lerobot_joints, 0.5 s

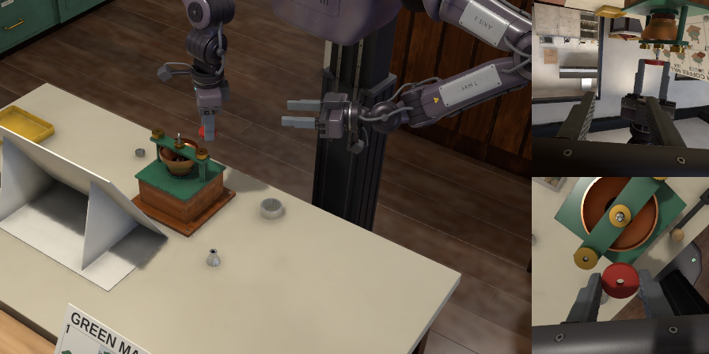R joints 106 17 -114 105 -68 10 36, 422 -33 204, 0 -1 -100, -63 -78 0, 39. L joints 48 84 -124 136 30 20 32, 282 81 229, 48 -87 -12, 88 48 0, 53. Torso joints 815. Base. Camera 1402 937 1200, -60 -49 -63, -65 76 3
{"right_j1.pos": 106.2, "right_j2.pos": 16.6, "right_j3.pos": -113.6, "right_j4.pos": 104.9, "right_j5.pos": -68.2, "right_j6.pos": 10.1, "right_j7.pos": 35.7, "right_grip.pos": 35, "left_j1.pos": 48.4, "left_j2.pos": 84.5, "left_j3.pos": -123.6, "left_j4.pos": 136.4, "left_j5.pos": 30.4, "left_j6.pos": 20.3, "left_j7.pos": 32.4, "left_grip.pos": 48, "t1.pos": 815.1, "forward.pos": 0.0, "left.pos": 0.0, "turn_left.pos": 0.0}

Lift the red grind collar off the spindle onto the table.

{"right_j1.pos": 93.6, "right_j2.pos": -1.0, "right_j3.pos": -117.4, "right_j4.pos": 85.1, "right_j5.pos": -63.0, "right_j6.pos": 5.8, "right_j7.pos": 35.4, "right_grip.pos": 27, "left_j1.pos": 48.4, "left_j2.pos": 84.4, "left_j3.pos": -123.6, "left_j4.pos": 136.4, "left_j5.pos": 30.5, "left_j6.pos": 20.1, "left_j7.pos": 32.3, "left_grip.pos": 48, "t1.pos": 815.2, "forward.pos": 0.0, "left.pos": 0.1, "turn_left.pos": 0.0}
